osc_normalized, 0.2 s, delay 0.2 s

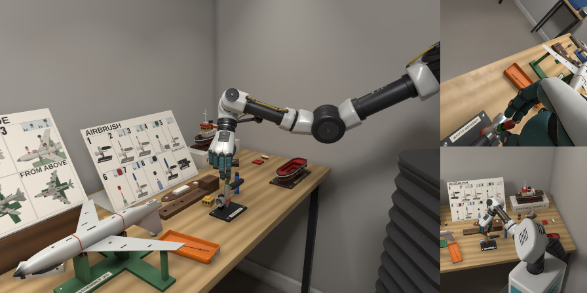R 571 -313 140, 0 0 -100, 26 97 0, 17, tips 15 31 124, 23 63 125, 7 63 125, -10 40 66, -22 39 60. Base. Camera 641 625 538, -5 -95 -31, -100 5 0

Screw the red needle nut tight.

[0.000, 0.000, 0.000, 0.003, 0.000, 0.030, 0.65, 0.000, 0.000, 0.000, 0.000, 0.000, 0.000, 0.000, 0.000, 0.000, 0.000, 0.000, 0.000, 0.000, 0.000, 0.000, 0.000, 0.000, 0.000]
